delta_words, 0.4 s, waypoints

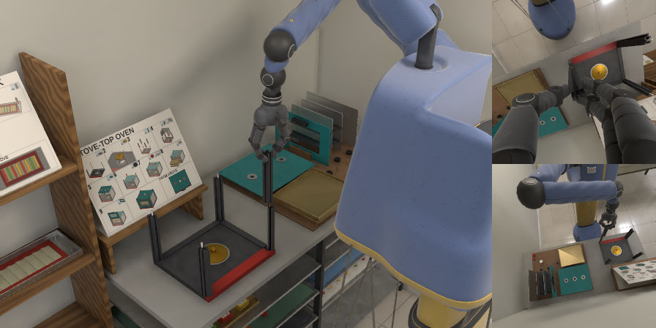R 50 1033 1686, -5 100 -3, -92 -6 -38, 10, tips 0 -16 175, 15 20 178, -15 13 177. Base. Camera 1440, -1 54 84, 100 2 0

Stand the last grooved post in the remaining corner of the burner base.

R down 139 near 1 tipaway 0 close 10t500526486i500468484m500489496 B500500500
